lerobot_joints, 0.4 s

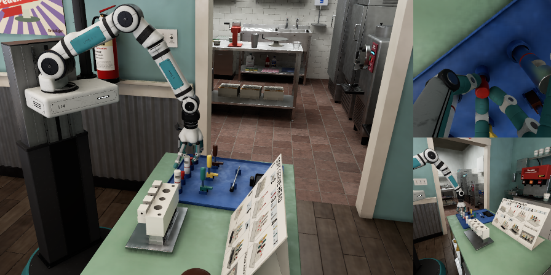R joints -41 53 97 0 29 10, 471 358 61, 0 0 -100, 86 51 0, 16, tips 0 -16 147, 112 -36 129, 10 13 147, -9 13 147, -110 -36 132. Torso joints 818. Camera 1489 -605 756, -64 66 -39, 72 70 1
{"j1.pos": -40.9, "j2.pos": 53.3, "j3.pos": 96.9, "j4.pos": 0.4, "j5.pos": 29.5, "j6.pos": 10.0, "grip.pos": 10, "thumb_x.pos": 0.0, "thumb_y.pos": -15.8, "thumb_z.pos": 146.8, "index_x.pos": 112.4, "index_y.pos": -36.2, "index_z.pos": 129.4, "middle_x.pos": 9.6, "middle_y.pos": 13.0, "middle_z.pos": 146.8, "ring_x.pos": -9.5, "ring_y.pos": 12.8, "ring_z.pos": 146.7, "little_x.pos": -110.0, "little_y.pos": -35.8, "little_z.pos": 131.8, "t1.pos": 818.3}

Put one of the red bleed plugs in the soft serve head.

{"j1.pos": -40.9, "j2.pos": 51.4, "j3.pos": 97.7, "j4.pos": 0.4, "j5.pos": 30.5, "j6.pos": 10.0, "grip.pos": 0, "thumb_x.pos": 0.0, "thumb_y.pos": -1.3, "thumb_z.pos": 138.3, "index_x.pos": 103.3, "index_y.pos": -33.4, "index_z.pos": 137.3, "middle_x.pos": 1.1, "middle_y.pos": 2.4, "middle_z.pos": 139.3, "ring_x.pos": -1.4, "ring_y.pos": 1.9, "ring_z.pos": 139.1, "little_x.pos": -102.1, "little_y.pos": -33.0, "little_z.pos": 138.6, "t1.pos": 818.4}
